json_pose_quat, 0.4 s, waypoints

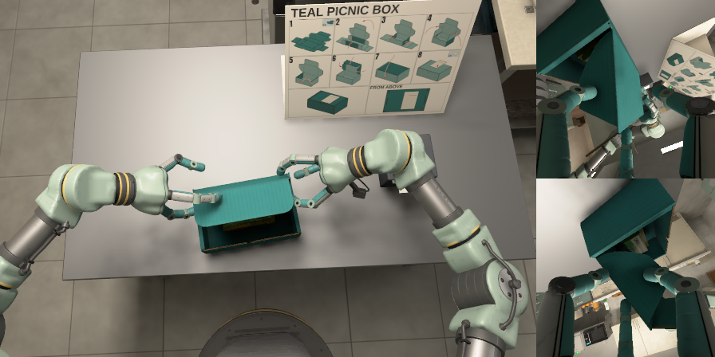R 580 -101 151, -2 78 -62, -54 51 66, 56, tips 0 -35 147, 32 19 147, -30 18 146. L 560 90 190, 7 -78 -62, 99 10 -2, 89, tips 0 51 146, 44 -29 146, -47 -25 146. Base. Camera 362 -37 1016, 25 -1 -97, -6 -100 0
{"right": {"position": [0.580, -0.101, 0.151], "rotation": [0.113, -0.259, 0.863, 0.419], "gripper": 0.056, "thumb": [0.000, -0.035, 0.147], "index": [0.032, 0.019, 0.147], "middle": [-0.030, 0.018, 0.146]}, "left": {"position": [0.560, 0.090, 0.190], "rotation": [0.318, 0.601, 0.670, -0.298], "gripper": 0.089, "thumb": [0.000, 0.051, 0.146], "index": [0.044, -0.029, 0.146], "middle": [-0.047, -0.025, 0.146]}, "base": [0.000, 0.000, 0.000]}

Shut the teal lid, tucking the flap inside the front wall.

{"right": {"position": [0.558, -0.102, 0.133], "rotation": [0.252, -0.321, 0.827, 0.386], "thumb": [0.000, -0.035, 0.146], "index": [0.031, 0.019, 0.147], "middle": [-0.030, 0.017, 0.146]}, "left": {"position": [0.527, 0.086, 0.165], "rotation": [0.420, 0.651, 0.606, -0.180], "gripper": 0.073, "index": [0.040, -0.022, 0.147], "middle": [-0.042, -0.027, 0.147]}}
